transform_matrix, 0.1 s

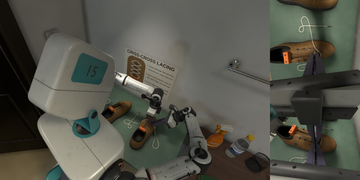R 502 -72 84, -30 58 -76, 94 32 -14, 3. L 490 -39 93, 0 0 -100, 95 31 0, 7. Base. Camera -52 -315 924, 56 46 -68, 70 -71 9
right matrix: -0.160 0.939 -0.304 0.502 0.755 0.315 0.575 -0.072 0.636 -0.137 -0.759 0.084; gripper: 0.003
left matrix: -0.312 0.950 0.001 0.490 0.950 0.312 0.001 -0.039 0.000 0.002 -1.000 0.093; gripper: 0.007
base: 0.000 0.000 0.000

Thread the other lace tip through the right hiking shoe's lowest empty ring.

right matrix: -0.160 0.939 -0.304 0.504 0.755 0.315 0.575 -0.082 0.636 -0.137 -0.760 0.084; gripper: 0.000
left matrix: -0.311 0.950 0.001 0.490 0.950 0.311 0.001 -0.039 0.001 0.001 -1.000 0.093; gripper: 0.019
base: 0.000 0.000 0.001
